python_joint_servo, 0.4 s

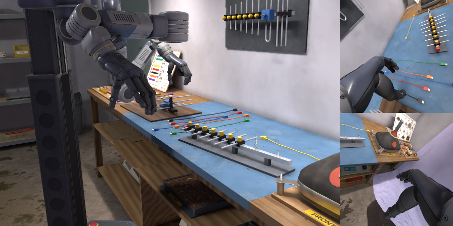R joints 5 88 87 124 -55 -104 -103, 291 -460 264, 0 0 -100, 94 -34 0, 96, tips 15 -12 123, 21 106 124, 4 106 125, -13 107 122, -28 104 102. L joints 63 15 -19 122 45 -112 -34, 357 320 198, 0 -10 -99, -95 31 -4, 59, tips 15 -10 125, 24 -84 125, 6 -84 125, -10 -40 66, -21 -39 60. Torso joints 582. Base. Camera 464 -1270 452, -9 97 -24, 100 9 -4
right.servo_j([0.083, 1.542, 1.512, 2.163, -0.955, -1.821, -1.798])
right.gripper.move(0.096)
right.move_thumb(0.015, -0.012, 0.123)
right.move_index(0.021, 0.106, 0.124)
right.move_middle(0.004, 0.106, 0.125)
right.move_ring(-0.013, 0.107, 0.122)
right.move_little(-0.028, 0.104, 0.102)
left.servo_j([1.106, 0.268, -0.328, 2.130, 0.792, -1.952, -0.588])
left.gripper.move(0.059)
left.move_thumb(0.015, -0.010, 0.125)
left.move_index(0.024, -0.084, 0.125)
left.move_middle(0.006, -0.084, 0.125)
left.move_ring(-0.010, -0.040, 0.066)
left.move_little(-0.021, -0.039, 0.060)
torso.move(0.582)
base.move(0.000, 0.000, 0.000)

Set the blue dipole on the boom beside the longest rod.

right.servo_j([0.083, 1.543, 1.510, 2.164, -0.957, -1.822, -1.798])
left.servo_j([1.559, 0.587, -0.647, 1.783, 1.203, -2.016, -0.867])
